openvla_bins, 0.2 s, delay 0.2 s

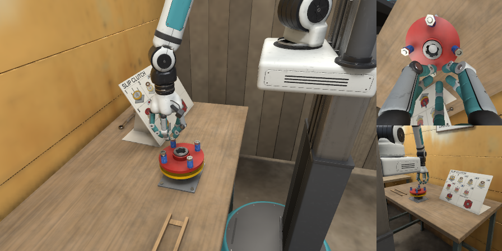R -64 25 807, 4 86 51, -90 -19 39, 29, tips 0 -22 147, 22 -7 146, 13 19 146, -13 18 147, -21 -7 146. Base. Camera 591, -4 -86 -51

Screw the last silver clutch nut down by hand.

125 132 122 125 57 85 48 128 128 128 128 128 128 128 128 128 128 128 128 128 128 128 128 128 128
